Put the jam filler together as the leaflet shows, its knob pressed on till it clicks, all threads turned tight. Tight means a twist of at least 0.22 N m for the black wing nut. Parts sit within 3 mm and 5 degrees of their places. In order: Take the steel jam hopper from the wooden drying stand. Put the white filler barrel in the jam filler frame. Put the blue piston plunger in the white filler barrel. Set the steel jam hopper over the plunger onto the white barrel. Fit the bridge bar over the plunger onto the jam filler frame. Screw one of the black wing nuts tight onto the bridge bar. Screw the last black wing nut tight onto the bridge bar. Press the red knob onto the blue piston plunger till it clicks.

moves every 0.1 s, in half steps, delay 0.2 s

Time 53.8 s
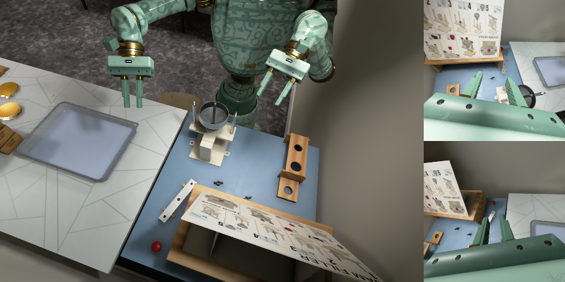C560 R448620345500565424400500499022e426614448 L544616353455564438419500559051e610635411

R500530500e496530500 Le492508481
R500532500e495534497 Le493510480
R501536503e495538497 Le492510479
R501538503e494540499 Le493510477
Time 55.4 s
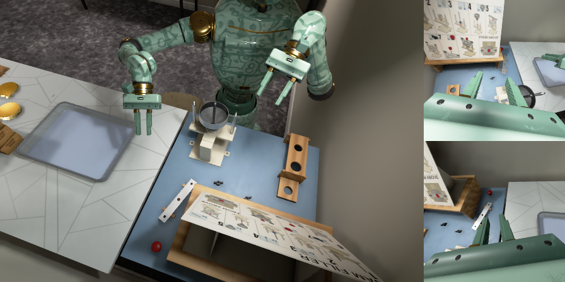C560 R448655344501565424400500499022e421648446 L544615353455564438419500559051e608641392

R499540502e494538499 L502498501500498500500e504498481
R502538501e495536497 L502500501e503498483
R501536503e494536499 Le502500485
R501532503e495534497 Le501500487
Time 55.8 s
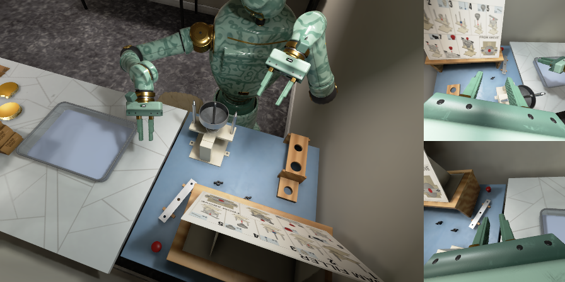C560 R448664345500565424400500499022e419656446 L544616353456564438419500558051e608641388

R499530502500502500500e495532497 Le501500487
R500526500e495526497 L500500500e502500489
R500522500e496520500 Le501502491
R501518503e496516502 Le500502496
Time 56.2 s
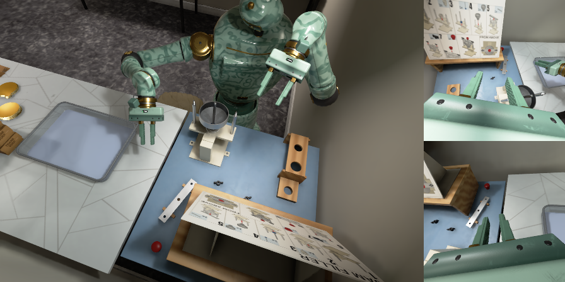C560 R448670345500565424400500500022e418661446 L544616353455564438419500558051e609640386

R501514503e496514502 Le500502496
R501512503e498512499
R499510502e498510503
Re498504503
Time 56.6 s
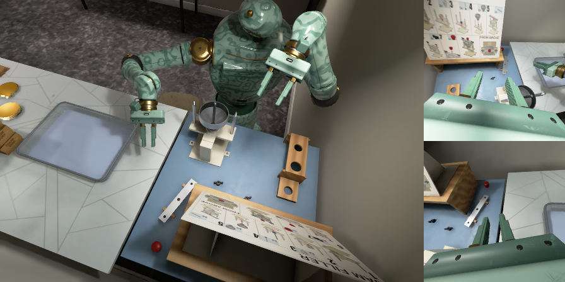C560 R448674345500565424400500500022e417666446 L544616353455564438419500558051e609640384

L501500503
R502500501
hold
hold
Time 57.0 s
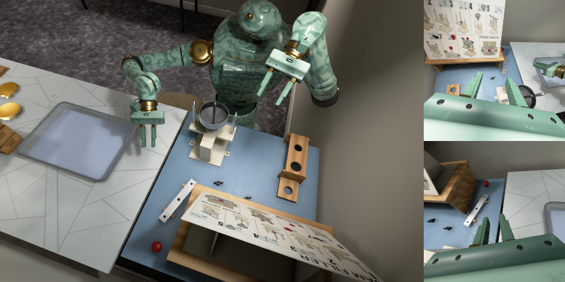C560 R448674345500565424400500500022e417666446 L544616353455564438419500558051e609641384

hold
L502500501
L504500500 B500500498
L509498501500498500500 B500500496
L513500501 B500500494
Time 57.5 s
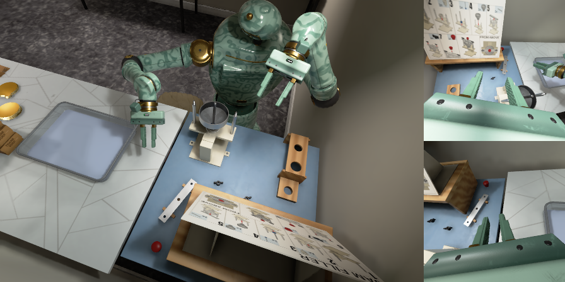C560 R448674345500565424400500500022e417666446 L544616353455564438419500558051e609641384

L518500501500496500500 B500500492
L523500500500496500500 B500500490
L526498499500494500500 B500500487
L529498499500494500500 B500500485
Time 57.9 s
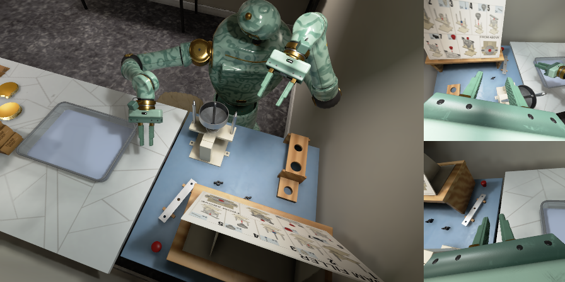C560 R445674347499565424400500502022e416666448 L544616353455564438419500558051e610640383

L533500499500494500500 B500500484
L538500499500494500500 B500500483
L540500499500492500500 B500500481
L542498500500492500500 B500500479
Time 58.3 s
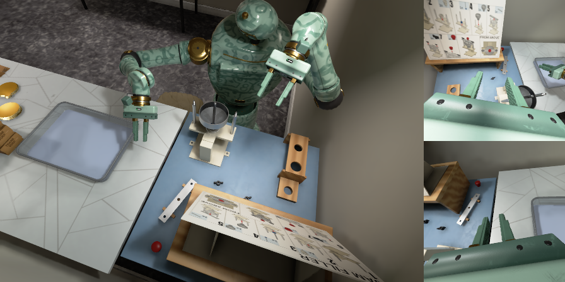C560 R438674353495565424400500507022e414666456 L545616353455564438419500558051e611639380

L545498499500492500500 B500500478
L548498498501490498500e537494504 B500500477
L549500499501490498500 B500500477
L549500499500490500500 B500500476
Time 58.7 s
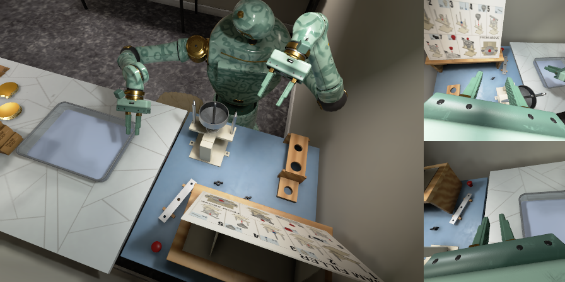C560 R430674359491565424401500512022e412666462 L545616353455564438419500559051e612638378

L550500498500490500500 B500500475
L552498499500490500500 B500500475
L552498499500490500500 B500500475
L552498499500490500500 B500500475
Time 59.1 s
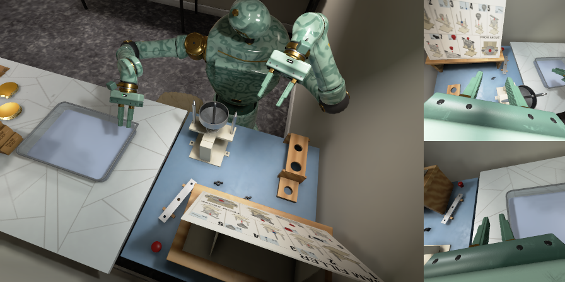C560 R420674368485565425402500519022e410666472 L545616353455564438419500558051e613637375

L550500498501490498500 B500500475
L549498499501490498500 B500500476
L548498498500490500500 B500500477
L548498498500490500500 B500500478
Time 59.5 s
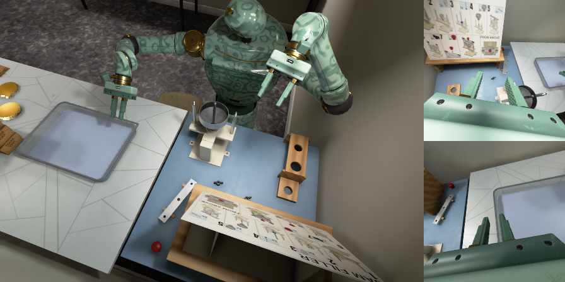C560 R411674378480565426404500526022e408666483 L545616353455564438419500558051e614636372

L545500499502492501500e537500508 B500500479
L539500500502492501500e531500507 B500500480
L538500499500492500500 B500500481
L534498497500494500500 B500500483
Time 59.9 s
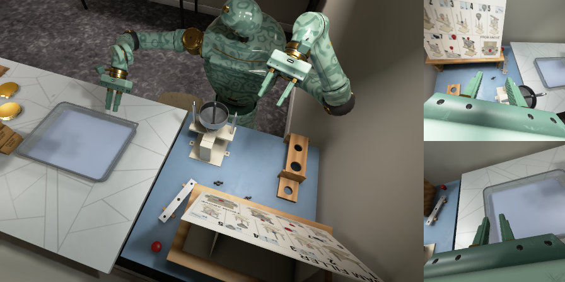C560 R404674388475565428405500532022e407666492 L545616353455564438419499558051e614635370

L531498500501494498500 B500500485
L528498500501494498500 B500500487
L523498500500496500500 B500500489
L520500498500496500500 B500500491
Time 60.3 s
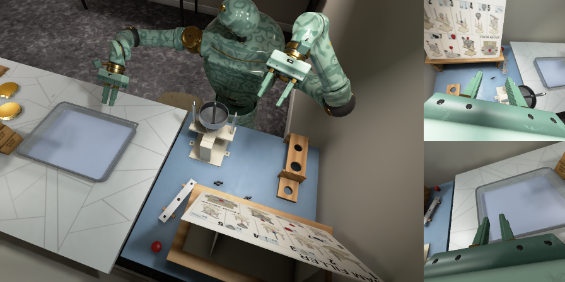C560 R398674396472565429407500537022e407666501 L544616353456565438419500558051e614634369

L516500500 B500500493
L511498502 B500500495
L506498501 B500500497
hold
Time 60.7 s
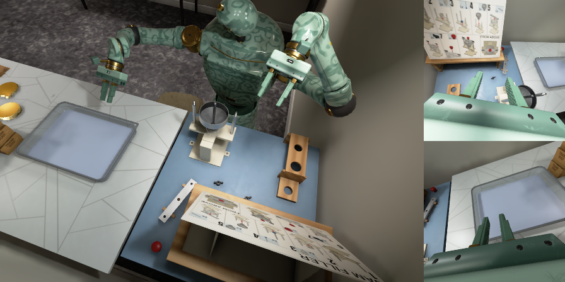C560 R396674399470565430408500539022e407666504 L545616353455564438419500558051e614634368

L502500501
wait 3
L492506498503500499500
L469524486510500499500e481506493
L433552467523502497500e462514486
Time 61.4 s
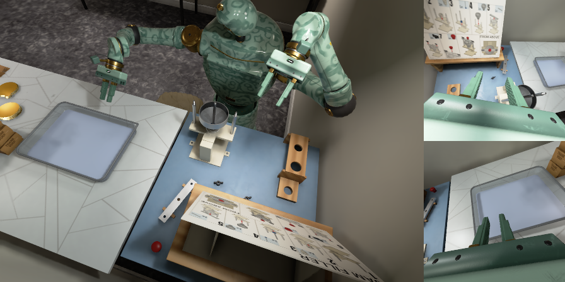C560 R396674400470565430408500540022e407666504 L545616353455565438419500559051e614634368

L398584448530500497500e441524481
L370616436533500496500e420536478
L353648426531498495500e407548479
L348676423525496494500e402558485
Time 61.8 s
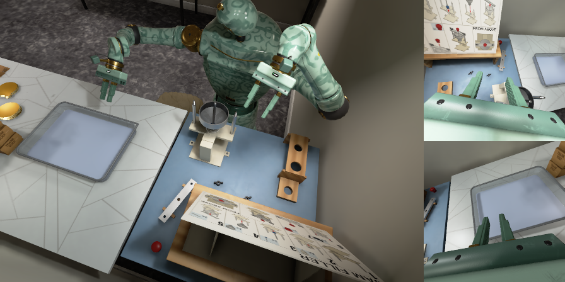C560 R396674400470565430408500540022e407666505 L532626347456573448419493559051e606637366

L355692423512498491500e399564493
L374694429499500490500e408568501
L399682442489504491500e421564507
L426652456484506492500e440556511
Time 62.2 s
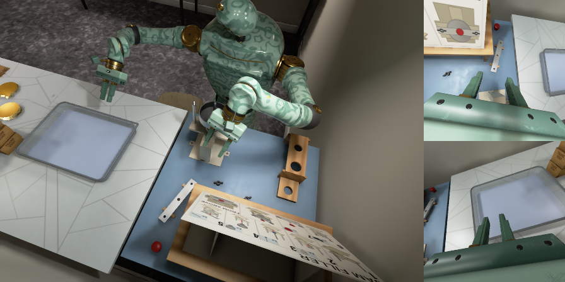C560 R396675400470565430408500540022e407666504 L498666329463585462417488555051e581651363

L449612469485508493500e453544512
L469568481489506496500e472528509
L488530493
hold
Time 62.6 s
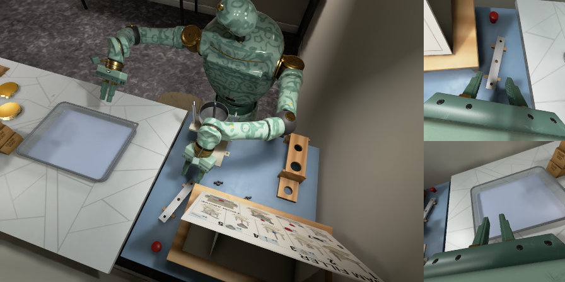C560 R396674400470565430408500540022e407666504 L484695320467584457419499559051e570660365

L502498501
hold
L500500500
L498512499
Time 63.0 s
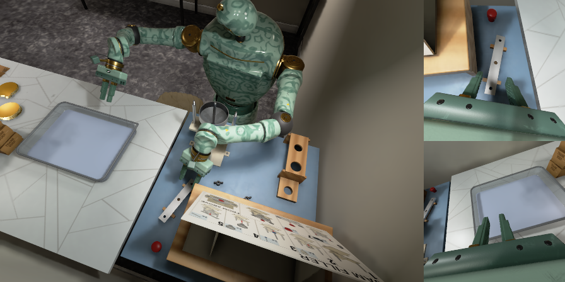C560 R396674400470565430408500540022e407666504 L483697320467583456420500560051e570660365

L496530500497500501500
L493550496
L492562493
L493558491
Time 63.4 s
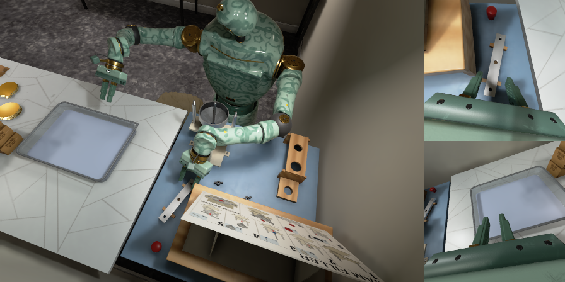C560 R396674400470565430408500540022e407666504 L482701319467583455420500560051e570662365

L494546494
L496532495
L498524496
L499514497
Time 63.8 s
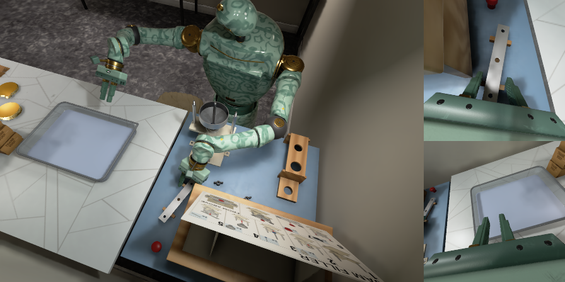C560 R396674400470565430408500540022e407666504 L480713317467583455420500559051e567669367

hold
hold
hold
L502498501500500500460
L502498501500500500460
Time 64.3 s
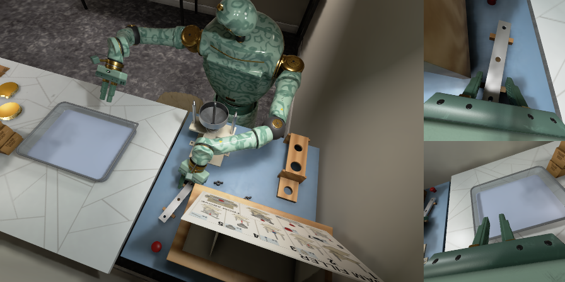C560 R396674400470565430408500540022e407666504 L480715317467583455420500559051e567670367

L502498501500500500460
L501498503500500500490
L501492503500500500490
L500474500500500500490
L502450504500504500500
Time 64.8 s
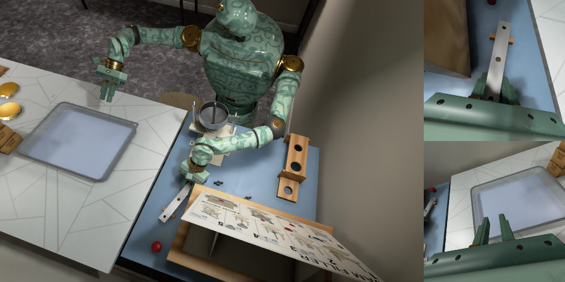C560 R396674400470565430408500540022e407666504 L480715317467583455420500559031e567670367

L508428514500516500500
L514414523499526502500
L521402527500532500500e544456485
L522394529500534500500e540450487
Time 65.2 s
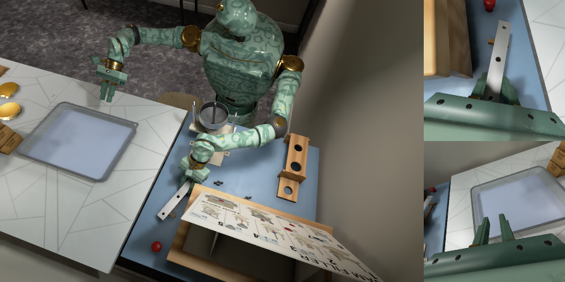C560 R396674400470565430408500540022e407666504 L481705319464583457424500565031e571665365

L521390531500536500500e536452491
L520392533502538501500e529456494
L523390532502538501500e524454498
L524392533500536500500
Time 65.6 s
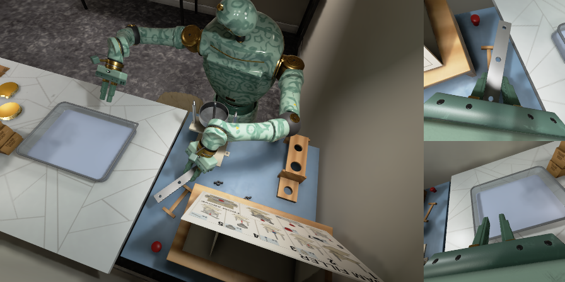C560 R396675400470565430408500540022e407666504 L486683325454583467443501582031e579655363

L525394536500536500500
L527402537500538500500
L528410538502540501500
L533420543502540501500
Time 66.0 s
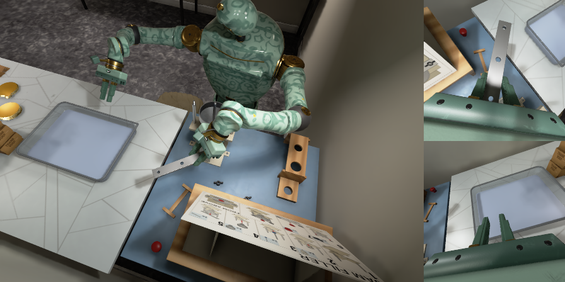C560 R396674400470565430408500540022e407666505 L490664331448583479463501593031e582648363

L535430547500538500500
L539440551500538500500
L547448561502540501500
L559462568502538501500e535500496
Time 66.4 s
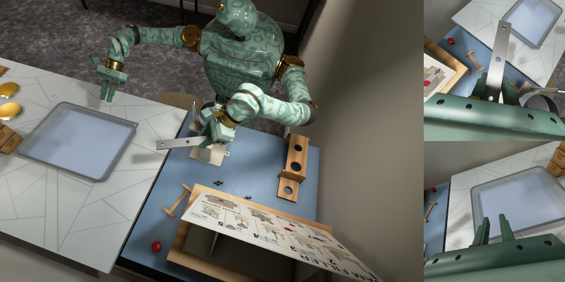C560 R396674400470565430408500540022e407666505 L497647341444583496493501600031e586640364

L565478574500538500500
L560494571501534498500e536520494
L548504557503526499500e529524494
L531506537503516499500
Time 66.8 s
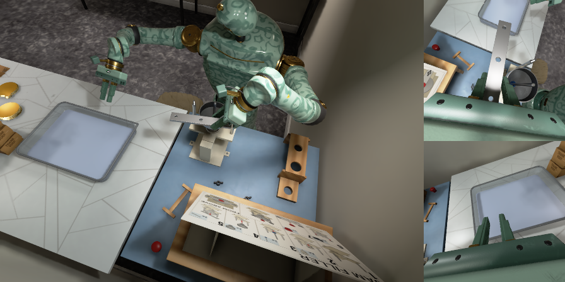C560 R396675400470565430408500540022e407666504 L507640353444583509517501598031e592641364

L516504516
L506500506
hold
hold
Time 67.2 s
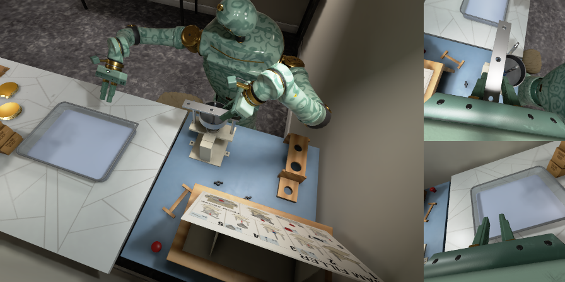C560 R396674400470565430408500540022e407666504 L514641361447583516530500595031e597644363

hold
L508500526500502500500
L514500550
L518500564499504502500
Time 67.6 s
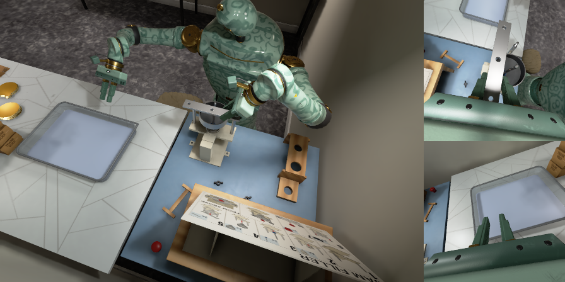C560 R396675400470565430408500540022e407666504 L515642363447583517530500595031e597644363

L518502560502504501500
L511510539
L505518515
L501522503
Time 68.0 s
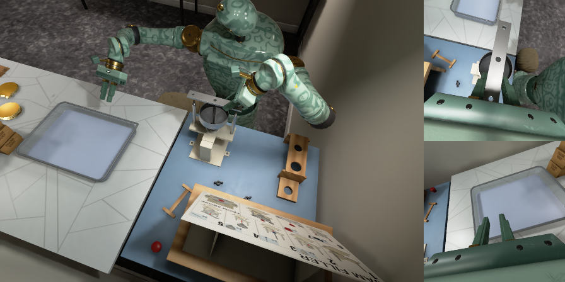C560 R396674400470565430408500540022e407666504 L518643374447583518532500595031e601645363

L502522501
L501512503
hold
hold
